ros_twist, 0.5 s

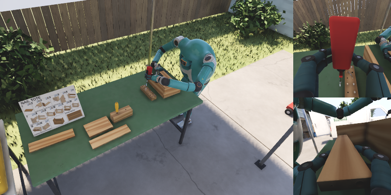R 333 -83 68, 3 100 0, 100 -3 -6, 43, tips 0 -32 145, 12 38 147, -12 18 145. L 629 24 247, 10 -95 -29, -98 -4 -20, 35, tips 0 26 145, 12 -26 146, -12 -26 146. Base. Camera 1496 1254 1359, -42 -60 -68, -84 53 5

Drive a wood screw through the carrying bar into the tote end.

right_twist: {linear: {x: 0.000, y: 0.000, z: 0.000}, angular: {x: 0.00, y: 0.00, z: 0.00}}
right_gripper: {position: 0.028}
right_thumb: {thumb_x: 0.000, thumb_y: 0.000, thumb_z: 0.000}
right_index: {index_x: 0.000, index_y: 0.000, index_z: 0.000}
right_middle: {middle_x: 0.000, middle_y: 0.000, middle_z: 0.000}
left_twist: {linear: {x: -0.013, y: 0.083, z: 0.013}, angular: {x: 0.30, y: -0.56, z: -0.30}}
left_gripper: {position: 0.020}
left_thumb: {thumb_x: 0.000, thumb_y: 0.000, thumb_z: 0.000}
left_index: {index_x: 0.000, index_y: 0.000, index_z: 0.000}
left_middle: {middle_x: 0.000, middle_y: 0.000, middle_z: 0.000}
cmd_vel: {linear: {x: 0.000, y: 0.000}, angular: {z: 0.000}}
